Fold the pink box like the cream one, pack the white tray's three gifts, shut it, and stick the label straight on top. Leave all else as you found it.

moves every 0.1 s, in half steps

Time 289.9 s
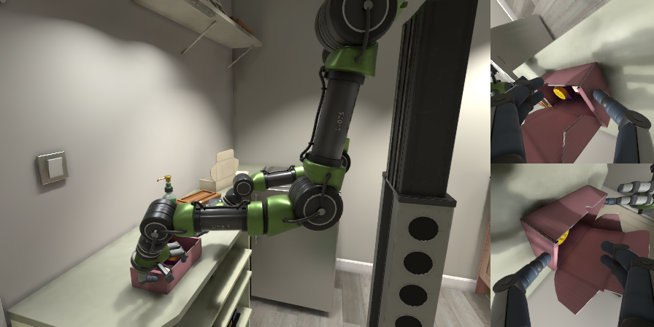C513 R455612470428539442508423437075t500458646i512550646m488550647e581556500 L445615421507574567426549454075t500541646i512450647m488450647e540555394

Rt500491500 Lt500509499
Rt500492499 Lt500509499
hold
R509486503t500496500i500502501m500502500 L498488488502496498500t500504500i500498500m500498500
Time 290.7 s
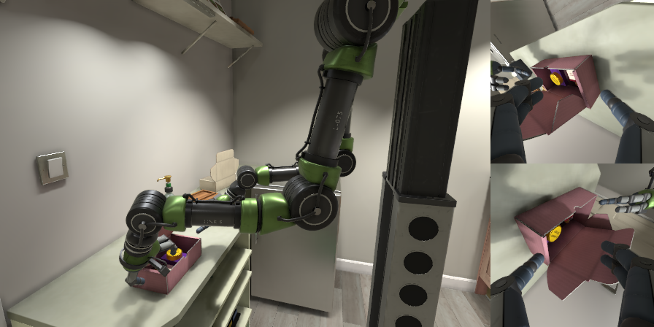C513 R460603470429540443507423437085t500448645i512550646m488551647e585556501 L439605412500571571444558441087t500553645i512449647m488448647e536554393

R501474437517488481500 L408410472512416453500t500493500i500505500m500505500
R486492411523484472500 L412432518507418446500t500498500i500501500m500501500
R478504396529482467500 L437466568498424441500t500501500
R477506392531482466500 L474498594490438445500t500503500m500499500
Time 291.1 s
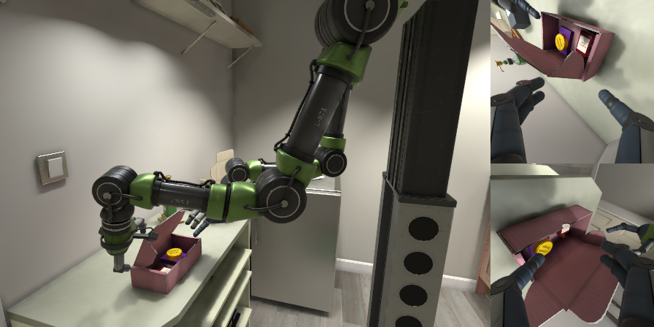C513 R458603455442559444501432427084t500449646i512550646m488550647e576555498 L425595416488571570496570429083t500550645i512451647m488450647e520550392

R479506392531482466500 L509518596486452458500
R484502411525484471500 L525520573487470474500
R495500446 L521512541
R500498478
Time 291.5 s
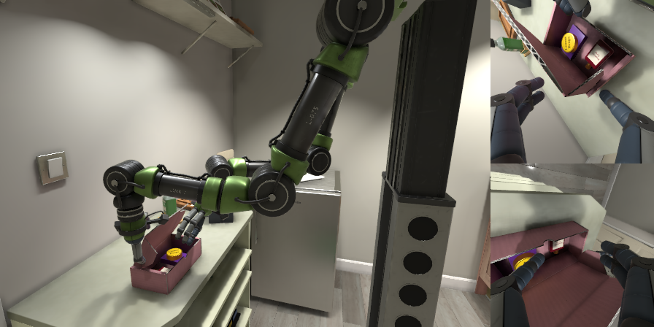C513 R455604442456574449498442419084t500449646i512550646m488550647e560552490 L427598427488577563520564425084t500551645i512450647m488450647e517548398

hold
L503498504500500500500
R500498502500500500500
hold
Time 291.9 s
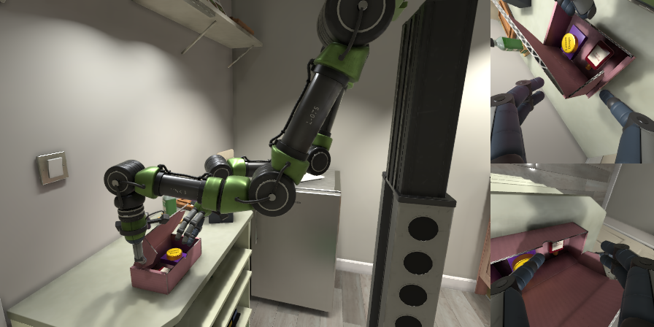C513 R455604441457574449498442418084t500449646i512550646m488550647e559551489 L427598427488577562520563425084t500551645i512450647m488450647e517548398

hold
hold
hold
L504496501
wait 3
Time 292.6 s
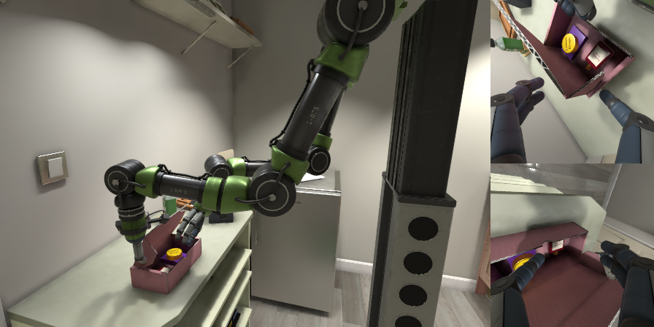C513 R455604441457574449498442418084t500449646i512550646m488550647e559551489 L428598427488577563520564425084t500551645i512450647m488450647e517548398

R502514502 L502498502
R502528502
R500540502
R500540502
